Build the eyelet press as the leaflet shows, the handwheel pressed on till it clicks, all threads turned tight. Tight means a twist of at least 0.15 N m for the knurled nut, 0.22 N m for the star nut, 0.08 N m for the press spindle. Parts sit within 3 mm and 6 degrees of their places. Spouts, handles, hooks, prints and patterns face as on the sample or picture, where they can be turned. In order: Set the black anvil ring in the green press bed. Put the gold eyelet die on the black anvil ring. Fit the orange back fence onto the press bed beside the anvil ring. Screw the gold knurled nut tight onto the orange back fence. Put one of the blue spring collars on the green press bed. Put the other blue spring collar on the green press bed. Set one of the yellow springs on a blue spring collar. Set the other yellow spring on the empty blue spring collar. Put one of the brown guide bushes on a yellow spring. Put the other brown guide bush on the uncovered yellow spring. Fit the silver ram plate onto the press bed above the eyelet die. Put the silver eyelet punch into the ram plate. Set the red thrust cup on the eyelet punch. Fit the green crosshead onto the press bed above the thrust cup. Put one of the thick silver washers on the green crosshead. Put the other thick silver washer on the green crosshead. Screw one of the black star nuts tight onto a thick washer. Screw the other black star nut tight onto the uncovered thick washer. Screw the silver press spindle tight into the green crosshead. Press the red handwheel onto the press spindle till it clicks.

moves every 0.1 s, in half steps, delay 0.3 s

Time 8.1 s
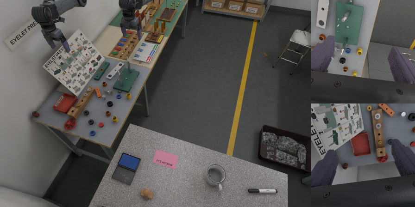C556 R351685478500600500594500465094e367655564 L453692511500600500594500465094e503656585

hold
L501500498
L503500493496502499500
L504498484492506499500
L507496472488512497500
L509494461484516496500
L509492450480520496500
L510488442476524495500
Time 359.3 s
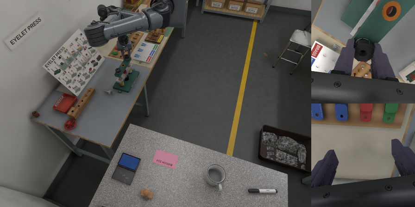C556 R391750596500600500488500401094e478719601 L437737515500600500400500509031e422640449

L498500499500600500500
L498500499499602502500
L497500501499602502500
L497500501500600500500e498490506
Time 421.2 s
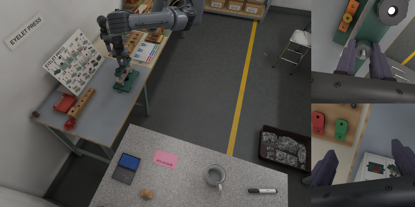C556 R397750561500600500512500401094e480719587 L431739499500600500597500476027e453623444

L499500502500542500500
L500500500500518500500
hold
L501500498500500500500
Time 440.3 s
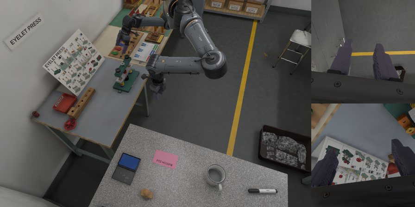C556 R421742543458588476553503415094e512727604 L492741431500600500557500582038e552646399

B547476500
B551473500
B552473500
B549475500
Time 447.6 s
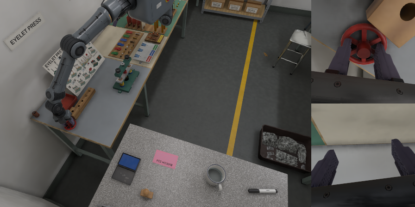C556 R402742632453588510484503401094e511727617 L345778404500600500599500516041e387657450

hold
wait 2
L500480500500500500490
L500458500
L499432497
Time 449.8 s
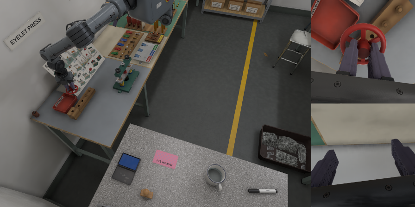C556 R402742632453588510484503401094e511726617 L350742457500600500599500516022e408631436

L510476601e470524512
L510476601
L510476599
L510476599
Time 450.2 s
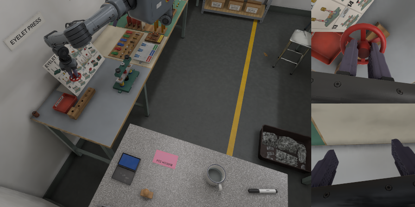C556 R402742632453588510484503401094e511727617 L353737479500600500599500516022e403635438

L510476601
L512476601
L512478595
L508486568
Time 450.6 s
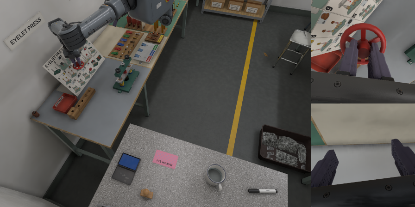C556 R402742632453588510484503401094e511727617 L355731502500600500599500516022e391640445

Re500500500 L504492538e472498528
L501492524e480488518
L500490526e480490518
L503494525e480496518
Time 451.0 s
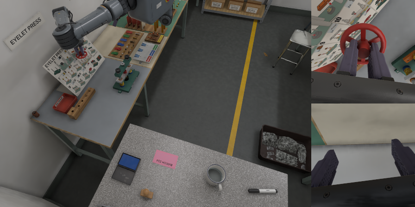C556 R402742633453588510484503401094e511727617 L357727519500600500599500516022e381645453

L506496524e483494517
L502492527e479492520
L501494524e480494518
L500496515
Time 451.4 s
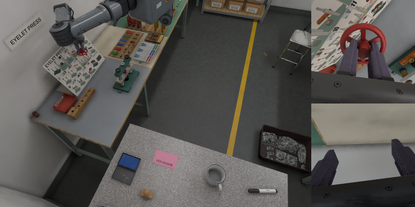C556 R402742632453588510484503401094e511726617 L358726524500600500599500516022e377643457

hold
hold
hold
L500500500 B499500502
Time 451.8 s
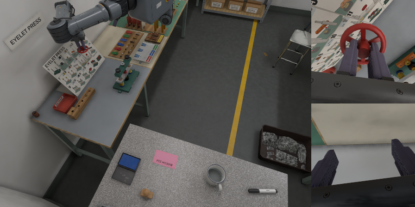C556 R402742632453588510484503401094e511726617 L358725529500600500599500516022e375642460

B496500510
B491499522
B485498536
B479497549
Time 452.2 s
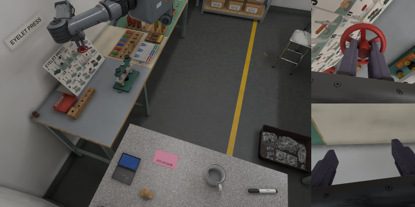C556 R402742632453588510484503401094e511726617 L358725528500600500599500516022e377642458

B475496559
B473496566
B471495570
B470495572
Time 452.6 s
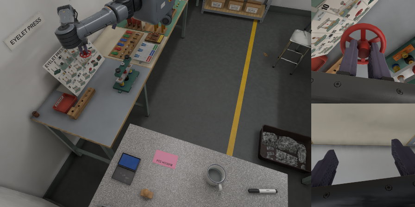C556 R400742618452588504497503400094e510726617 L370725509500600500596500528022e400642440

B471495571
B473496566
B476497558
B480497549
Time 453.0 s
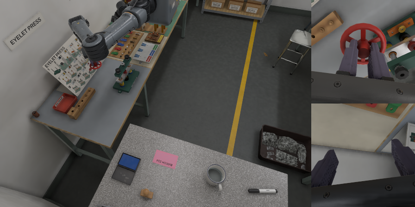C556 R402742593453588494518503402094e509726617 L396725481500600500587500549022e440642420

B484498537
B490499524
B496499510
hold
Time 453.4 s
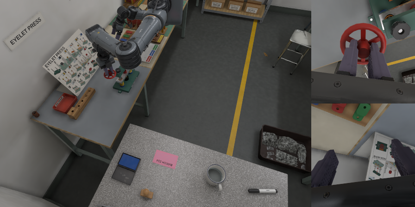C556 R407742575454588486535503406094e508726616 L420725463500600500578500563022e471642411

hold
hold
hold
hold
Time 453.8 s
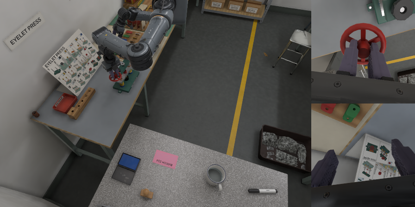C556 R408742572455588484538503407094e508726616 L424725461500600500576500565022e474642411

hold
Re500500500 L500484500e500484500
L500466504e499470502
L502456518500504500500e491462505
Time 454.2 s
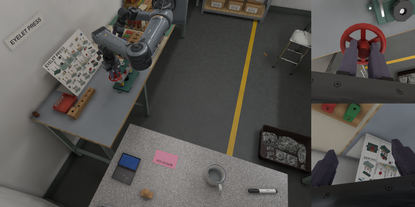C556 R408742572455588484538503407094e508726616 L424725461500600500576500565022e474642411

L506458535501508498500e478460511
L510474556501512498500e463466518
L514496572500514500500e446474528
L516510586500516500500e432478536
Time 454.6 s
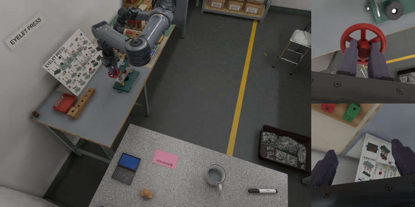C556 R408742572455588484538503407094e508726616 L425716464500600500578500563022e472634412

L514514594500518500500e418470549
L515516592500514500500e417466557
L516518586502510501500e424476560
L512528567e439496551
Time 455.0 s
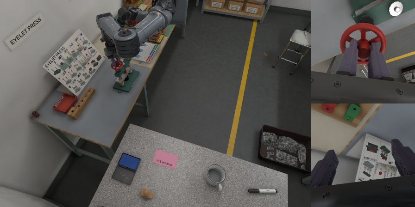C556 R408742572455588484538503407094e508726616 L428717483500600499585500553022e457628420

L509536547e454510540
L504534523
L501526509
L500516500
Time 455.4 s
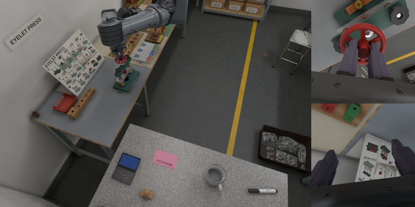C556 R408742572455588484538503407094e508726616 L431724498500600500587500549022e443626432

hold
hold
hold
L500502500
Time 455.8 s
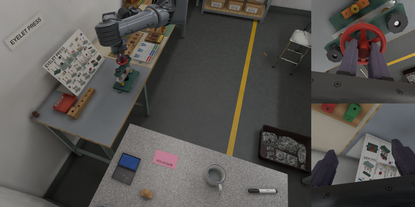C556 R408742572455588484538503407094e508726616 L431727499500600500587500549022e441628433

L500506500
L500510500
L500510500
L500508500
L500508500
L500510500
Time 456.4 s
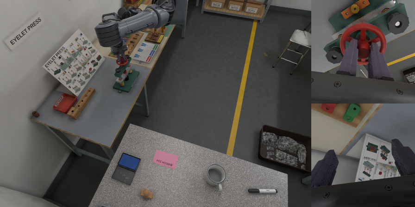C556 R408742572455588484538503407094e508726616 L431729499500600500587500549022e441629433

L500510500
L500508500
L500508500
L500508500
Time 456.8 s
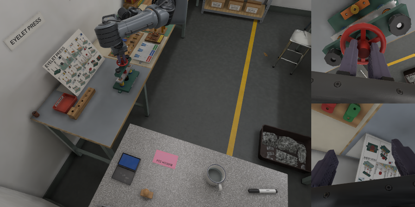C556 R408742572455588484538503407094e508726616 L431731499500600500587500549022e440631433

L500506500
L500500500
hold
hold
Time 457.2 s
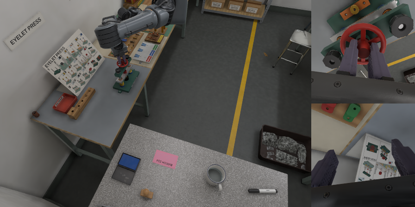C556 R408742572455588484538503407094e508726616 L431732499500600500587500549022e440631433

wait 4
L499504502
L499510502
L500514500
L500518500
L500522500
L500526500
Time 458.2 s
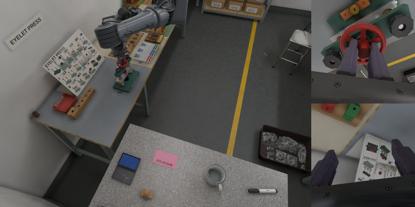C556 R408742572455588484538503407094e508726616 L431732499500600500587500549022e440631433

L499528502
L499532502500500500500
L501500503
hold
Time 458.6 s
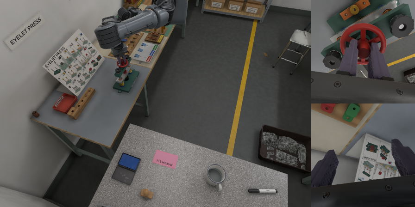C556 R408742572455588484538503407094e508726616 L431733499500600500588500548022e440632434

hold
hold
hold
hold
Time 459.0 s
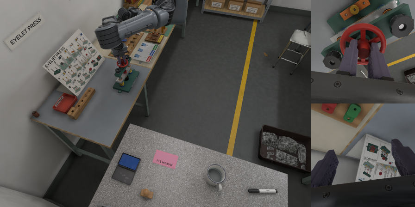C556 R408742572455588484538503407094e508726616 L431733499500600500588500548022e440632433

L499498502
hold
hold
hold
hold
L499498502500500500511
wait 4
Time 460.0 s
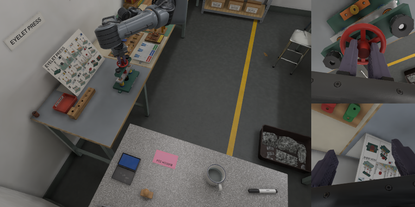C556 R408742572455588484538503407094e508726616 L431733499500600500588500548022e440632433

hold
hold
hold
L501484498
L499462497
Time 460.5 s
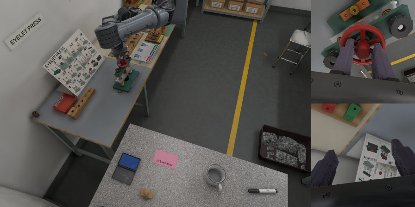C556 R408742572455588484538503407094e508726616 L431732499500600500588500548033e440632433

L497438492
L494422483
L487418467e547456469
L483426455e555448470
